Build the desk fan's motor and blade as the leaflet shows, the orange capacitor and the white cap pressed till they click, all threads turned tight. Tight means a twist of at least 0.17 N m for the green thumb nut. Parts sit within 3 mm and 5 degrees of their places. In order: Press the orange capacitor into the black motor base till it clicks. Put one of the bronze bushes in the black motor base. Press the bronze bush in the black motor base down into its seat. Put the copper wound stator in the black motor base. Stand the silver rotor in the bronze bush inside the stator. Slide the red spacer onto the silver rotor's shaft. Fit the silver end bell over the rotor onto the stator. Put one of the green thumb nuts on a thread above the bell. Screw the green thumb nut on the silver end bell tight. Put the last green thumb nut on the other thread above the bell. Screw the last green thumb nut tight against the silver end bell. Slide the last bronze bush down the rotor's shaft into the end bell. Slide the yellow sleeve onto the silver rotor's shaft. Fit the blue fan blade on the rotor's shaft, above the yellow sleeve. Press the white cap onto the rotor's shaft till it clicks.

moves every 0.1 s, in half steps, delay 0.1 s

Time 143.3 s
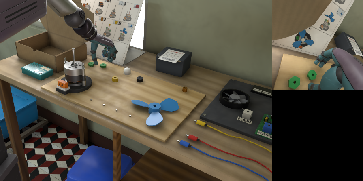C531 R470636535502600501584498554049t515515624i524579625m506579625r490541566l479539559e401519479

hold
R501510498t500505500i500495500m500495500
R503522499
R503528499t500505500i500495500m500495500
R503524499t500504500i500495500m500495500
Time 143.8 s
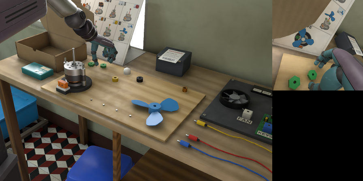C531 R470638535502600501584498554041t515518624i524575625m506575625r490541566l479539559e402522479

R501516498t500504500i500495500m500495500
R501506498t500504500i500495500m500495500
Rt500504500i500495500m500495500
Rt500504500i500495500m500495500
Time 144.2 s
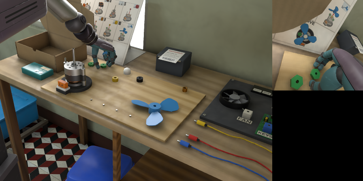C531 R470641535502600501584498554032t515522624i524569625m506569625r490541566l479539559e402525478

Rt500505500i500495500m500495500
Rt500505500i500495500m500495500
Rt500505500i500495500m500495500
Rt500501500i500495500m500495500
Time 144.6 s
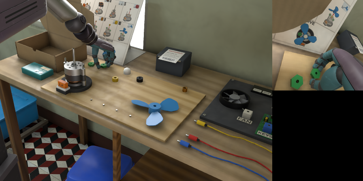C531 R470641535502600501584498554023t515525625i524563626m506563625r490541566l479539559e402525478

Rt500504499i500499500m500499500
Rt500509498i499498499m500498499r500500498l500500499
Rt501514496i499497498m500497497r500500497l501500497
Rt501514496i499495498m500496497
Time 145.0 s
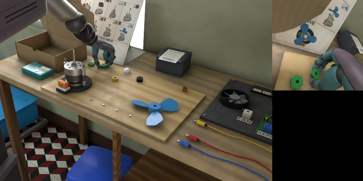C531 R470641535502600501584498554021t515526624i524562625m506562625r490541565l478539558e402525478

R501494498t501514497i499494498m500494498r500500497l501501497
R501482498t501512497i499493498m500493498r500500497l501501497
R500462496
R499436488r500500497l500500498
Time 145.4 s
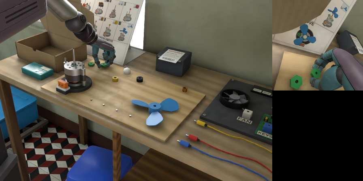C531 R470638535502600501584498554020t515528624i524563625m506563625r490540561l479540555e402522479

R494422475l500500498
R489418462
R486426449499494502500r500501497l500501498
R484438444499480502500
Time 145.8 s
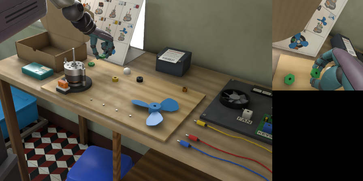C531 R468624529502600501583498556020t515528624i524562625m506562625r490541558l479540552e401505481

R484448435500468500500
R480452424500458500500
R473454412500456500500r499501499l500501499
R466454403499456502500
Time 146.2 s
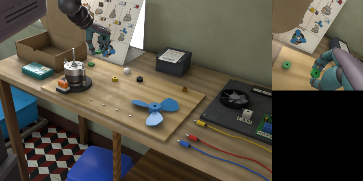C531 R465617518502600501570498571020t515528624i524562625m506562625r490541557l479541551e415485481

R464458402499456502500
R468464408499456502500e550450488
R474472419501460503500
R479480431501466503500
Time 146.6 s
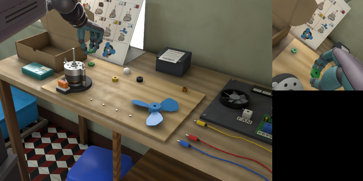C531 R459610501501600502548498588020t515528624i524562625m506562625r490542556l478542551e423475479

R481492441501474503500
R484508444
R486520454
R492526470
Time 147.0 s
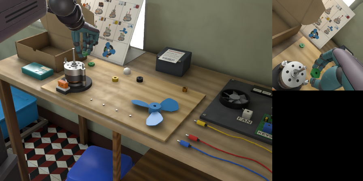C531 R456611492500600502540498592020t515528624i524562625m506562625r490542556l478542551e426476479

R498522486
hold
hold
hold
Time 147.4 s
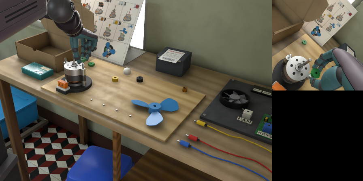C531 R456614492500600502540498592020t515528624i524562625m506562625r490542556l478542551e426480480

hold
R501504498502500496500
R501510498503500495500
R502514496
R500516496
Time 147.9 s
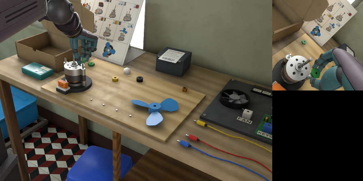C531 R456615491503600503540496592020t515528624i524562625m506562625r490542556l478542551e425482481

R501516498
R501518498
R501518498
R501516498
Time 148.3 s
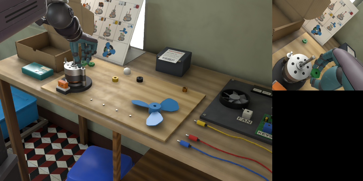C531 R456619491503600503540496592020t515527624i524562625m506562625r490542556l478542551e425485482

hold
R501504498
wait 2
Rt501506499i499497499m500497499
R500502500499500502500t500501500i500500501m500499500
R499502502497500505500t500498500i500502500m500502500
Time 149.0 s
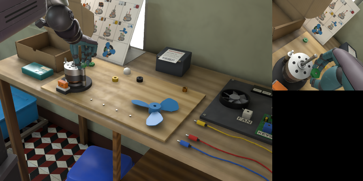C531 R456619492503600503540496592021t515527624i524562625m506562625r490542556l478542551e425486482

R496500505494500508500t500496500i500504500m500505500
R494500508493500510500t500491500i500512500m500513500r500499502l500499501
R495498511493500510500t500491500i500510500m500513500r501497503l501497503
R500498513t500496500m500508500r500499506l501498505
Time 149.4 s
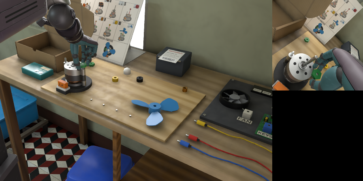C531 R455620493497600499540502592039t515519625i524572626m506573625r490541558l478540552e428484482

R503498517m500501500
R501498527499500502500t500502500r500500504l500500502
R499498535r500500502l500500503
R507498536r500500502
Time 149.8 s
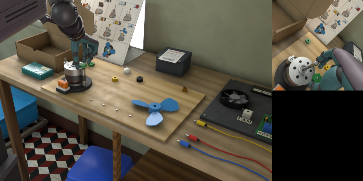C531 R455620497496600498540504592043t515516625i524574625m506574625r490540563l478539556e429482481

R519498535t500504500r500500502l500500503
R533498524t499506499r500500502
R541500511t497508499r500500502
R543500489t495508499e529504498
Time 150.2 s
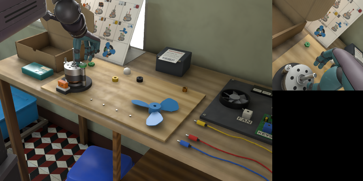C531 R458619502495600498540503592040t521519624i524574625m506574625r490540565l478539559e433482481

R538500471t492504499
R522500457t492499500
R504502453t493495500
R485502457t496492501
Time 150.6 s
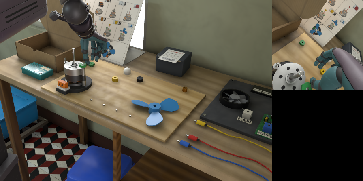C531 R463619498496600498540503592032t512527623i524574625m506574625r490540566l478539559e436482481

R470502469t499491501
R460500486t501491501
R459500503t503492501
R467500520t506495501
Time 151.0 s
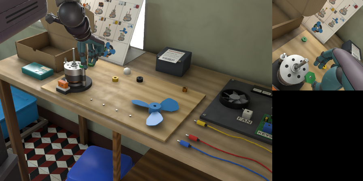C531 R458620494496600498540504592042t508517624i524574625m506574625r490540566l478539559e432483481

R479500532t507499501
R497500539t507502501
R514498537t506505500
R530498525t504508500
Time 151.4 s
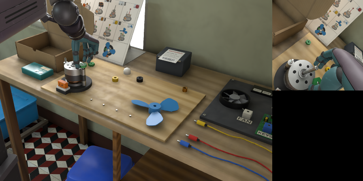C531 R456620500496600498540504592048t517511625i524574625m506574625r490540566l478539559e430482481

R541498512t501510500
R542498491t497510499
R539500474t493508499
R524502458t491503499
